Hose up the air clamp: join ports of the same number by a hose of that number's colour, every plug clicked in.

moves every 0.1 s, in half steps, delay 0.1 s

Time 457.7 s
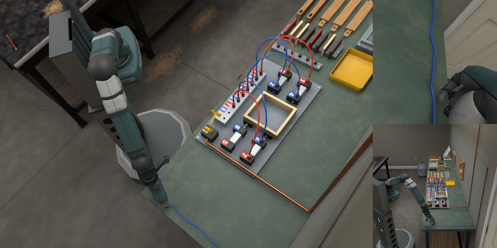C560 R425813340493597522528523407038t515511613i515583613m507544574e399690412

R504520499
R485512516
R468504529500504500500
R454502541500508500500i500499500
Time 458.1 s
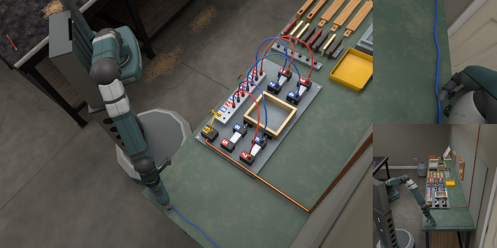C560 R423816342494598521528522407038t515511613i515583613m507544574e399692411

R447502546500508500500i500498500
R445502547502508500500
R443502549502508500500
R443502549502508500500
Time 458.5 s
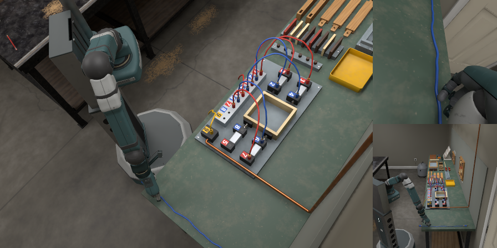C560 R411816353495598521522522405038t515511613i515583613m507544574e393684414

R445500545502510500500
R455500537502508500500i500498501
R467502527500506500500
R481502515
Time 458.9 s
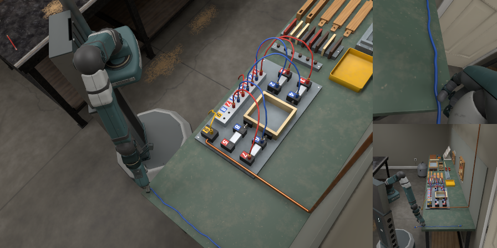C560 R403816360497598522516522404037t515511613i515582613m507544574e389680416

hold
hold
R498502500502500500500
Ri501500500
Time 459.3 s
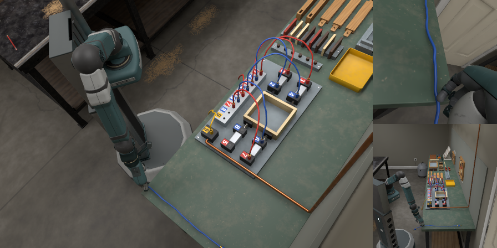C560 R401816361497598521516522404037t515511613i515581614m507544574e388679416

Ri500501500
hold
hold
hold
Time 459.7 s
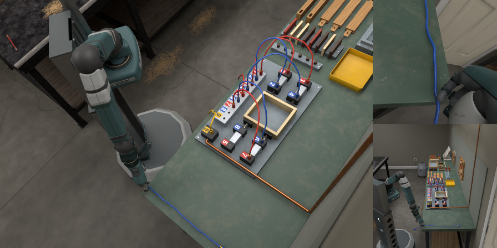C560 R401816361497598522515522404037t515511613i516582613m507544574e388679416

hold
hold
hold
Ri499501500
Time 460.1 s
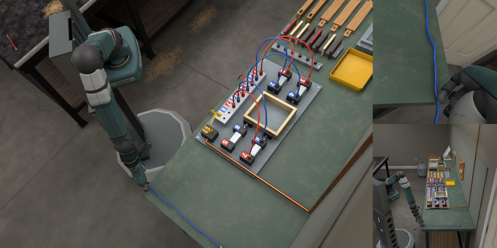C560 R401816361497598522516522404037t515511613i516582613m507544574e388679416

hold
hold
hold
hold
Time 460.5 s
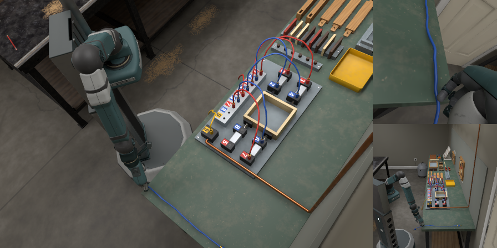C560 R401816361497598522516522404037t515511613i515582613m507544574e388680416

hold
hold
Ri499501501
hold
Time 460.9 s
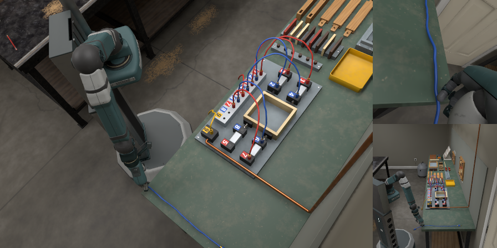C560 R401816361497598522516522404037t515511613i515582613m507544574e388680416

hold
hold
R493484503502502500500t501507494i501494495
R487472504504508499500t502512493i502489494
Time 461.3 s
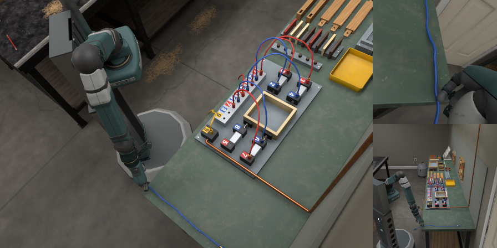C560 R401815362497597522515522404036t515512612i515581613m507544574e388678417

R475486504507518497500i502489495
R465510504511524494500t501509498i501492498
R461522501513528494500t500502500i500495500
R461526503513530494500i500497500
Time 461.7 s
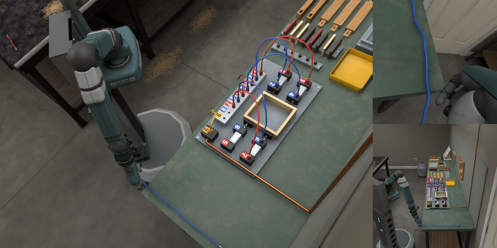C560 R394815363505596529500529404018t517524607i517569608m507544574e384679416

R459528505513532494500t500499500
R459528503513530494500t501503500
R461526503513528496500t500501499i500497499
R465522504511524496500t500506498i501493497m500500498
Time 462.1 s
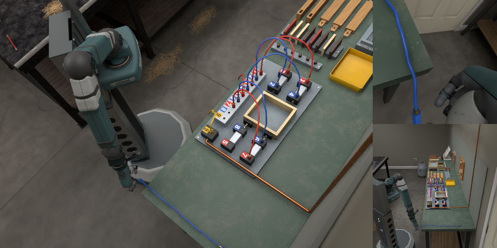C560 R386821364516592536480539410016t517525607i517567608m507544574e379683413

R473518503509518497500t500502499i500498499m499500500
R480512500504514499500t501501500i500502500
R490506500502508498500i499504502m500500501
Rt500499501
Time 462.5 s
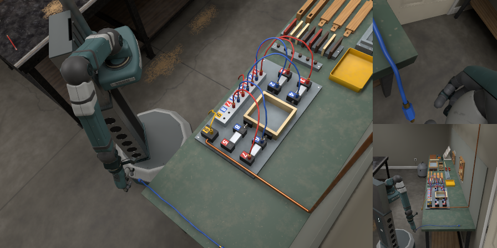C560 R382824365522590538471544415014t517527606i517566607m506544574e376686411

hold
hold
R506516503494500499500
R513534506486502500500
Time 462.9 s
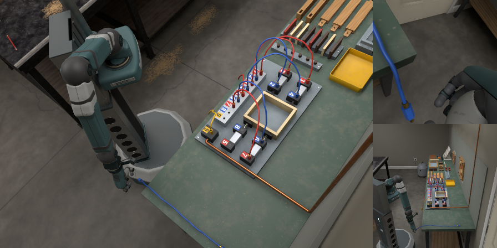C560 R383825365522590537471542414015t517526607i517567608m506544574e377687411

R523540506486502498500
R528536503490498498500
R528530503494496499500
R524520500498496500500
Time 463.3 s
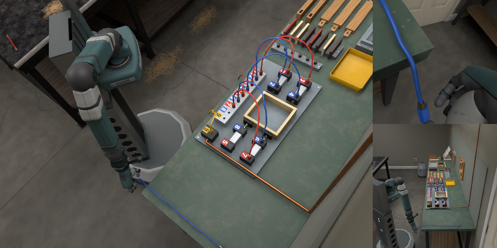C560 R388833365523593530472536411015t517526607i517567608m506544574e380692408

R514512500500496500500
hold
hold
hold
R502500500t501505500i501495500
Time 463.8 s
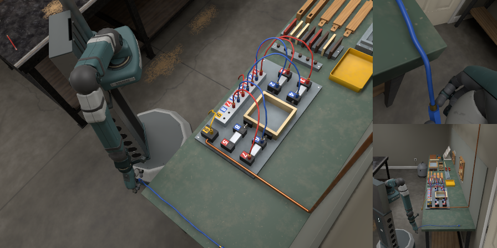C560 R390835365522593530473536411015t517526607i517567608m506544574e381693407

R502500500500502500500
Ri501494500
Ri501494500
Rt500501500i501495500
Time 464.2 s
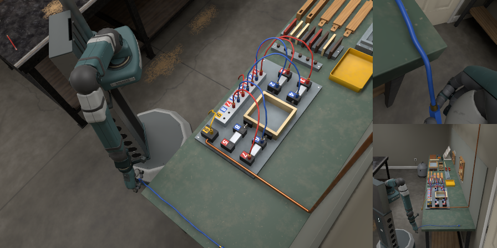C560 R390835365523593530473536411007t518531607i518561608m506544574e381693407

Rt499498500i500494500
Rt499496500i500497500
Rt500501499i500498499
Rt501505498i501498498m500500498
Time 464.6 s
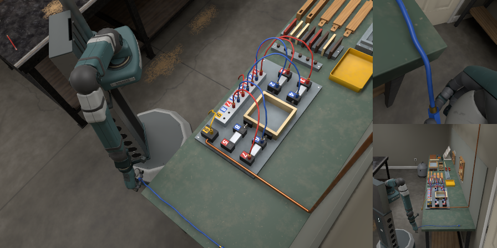C560 R390835365523593530473536411007t517529607i519557608m506544574e381693407

Rt501508497i501495496m500500497
hold
Ri501493497m500500497
Rt500507497i502491495m500500497
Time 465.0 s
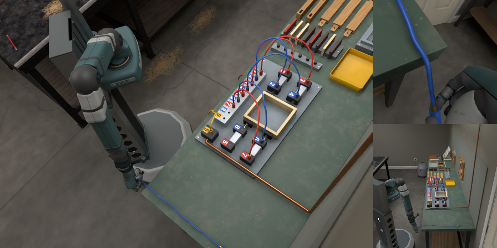C560 R390835365523593530473536411003t518533606i518558608m507544571e381693407

Rt501513493i503485491m500500497
R502496498t502520488i505479485m500500497
R505478495498498500500i504478484m500500497
R510454492498496502500t502521487m500500497
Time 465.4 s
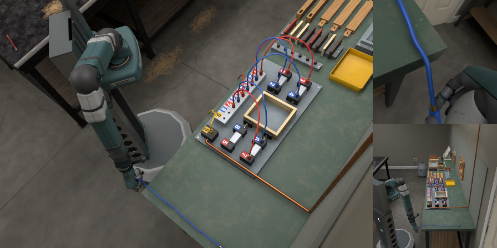C560 R391833365522593530473535410003t518533607i518557609m507544567e381692408

R516428489498494502500m500500497
R521408483496492501500i505478483m500500497
R524400482496490501500
R524398480498490502500
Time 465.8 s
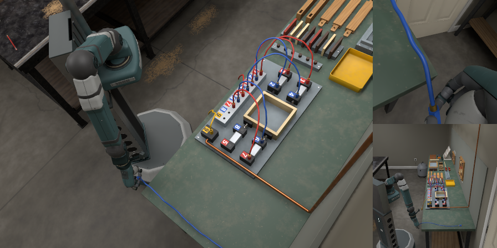C560 R394814361520594528478532408003t518533607i519557609m507544563e383678416

R524398480498490502500
R524398480498490502500
R522398478500490502500
R520398477500490502500
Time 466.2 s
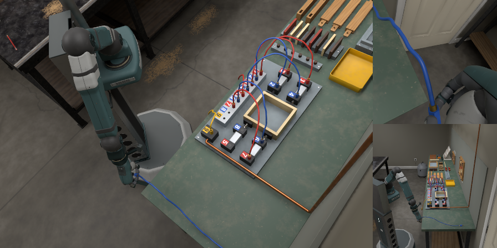C560 R398794357517595528484530406003t518533607i518557609m507544563e384669425

R520398477500488502500
R522400478502488502500
R523400476502490502500
R521398475502490502500
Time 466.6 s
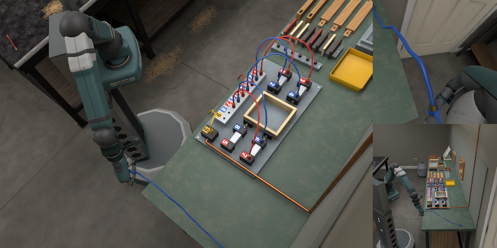C560 R403769352512595529492530405003t518533607i518557609m507544563e384660436

R519398475502488502500
R520398477499488504500
R521398475500488502500
R520400477502490502500
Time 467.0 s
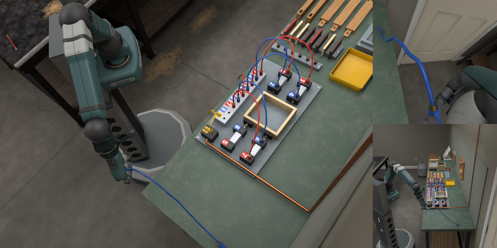C560 R407746346507595530500530405003t518533607i518557609m507544563e385658440

R518402479502490502500
R515406484502490502500
R511410494502492502500
R508418501504492503500
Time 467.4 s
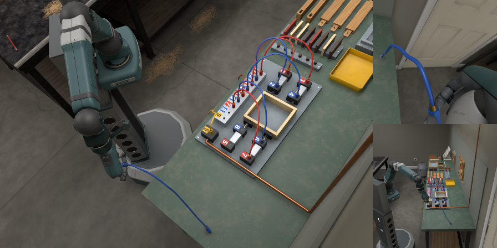C560 R409728343503595532506531405003t518533607i518557609m507544563e385658440

R505422507504494503500
R502426511504494503500
R502426513504494503500
R502426514506494503500
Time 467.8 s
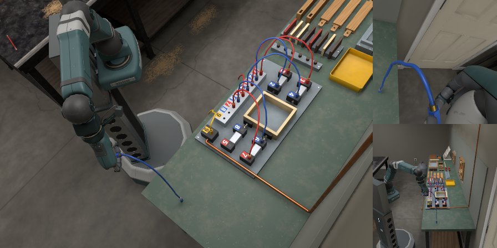C560 R410711345500594534510534406003t518533607i518557609m507544563e386657441

R502428523506492503500
R504430533506492503500
R510432548506490503500
R513442563508486503500
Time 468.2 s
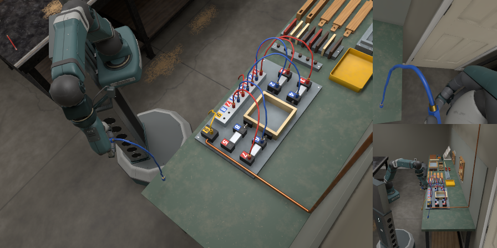C560 R411693353495592538516538409003t518533607i518557609m507544563e386656443

R517458578508484503500
R520472591508482503500
R523484600508482503500
R525494602508480503500
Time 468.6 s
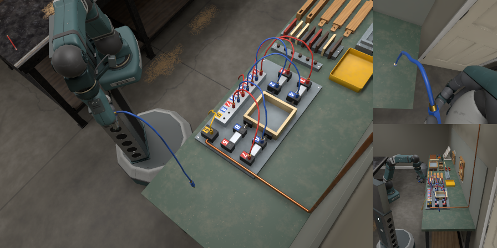C560 R414686369488590541525543413003t518533607i518557609m507544563e386652452

R525498602506478503500
R526498604506476503500
R526498604508476503500
R526500604508474503500
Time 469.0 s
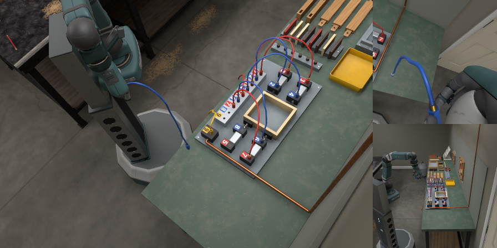C560 R419686395477588542540548422003t518533607i518557609m507544563e381646473

R528500605506472503500
R528500606506470503500
R528504606505468505500
R528512605507468505500
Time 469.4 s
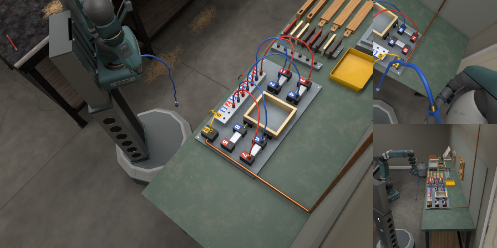C560 R424686418466586538555552434003t518533607i518557609m507544563e375645487

R527530598509470506500
R527548590509474508500
R523568575509482508500
R518586558507490507500
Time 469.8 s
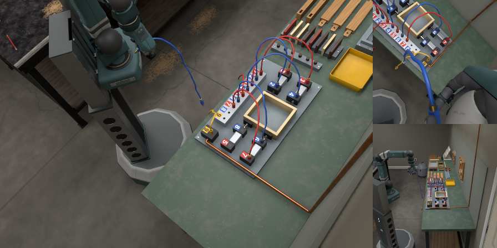C560 R428696437454581536564558450003t518533607i518557609m507544563e369646492

R515596539503498505500
R512600526500506500500
R507604519498510498500
R507604517498510498500
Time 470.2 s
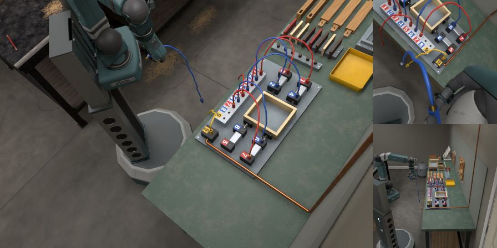C560 R430718444453580538562560449003t518533607i518557609m507544563e367646492

R512602512495512493500
R517600507492514488500
R524594500487518481500
R534586492484520475500
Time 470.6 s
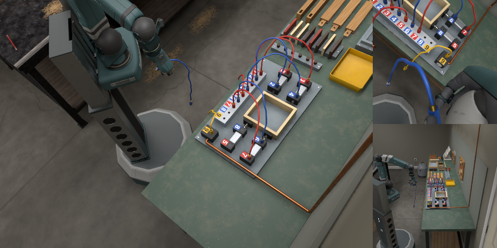C560 R434738446461584539560555442003t518533607i518557609m507544563e368646491

R544576483484522473500
R549566474486524473500
R555558467488526474500
R559554464491524472500t500521487i505477482m500501499
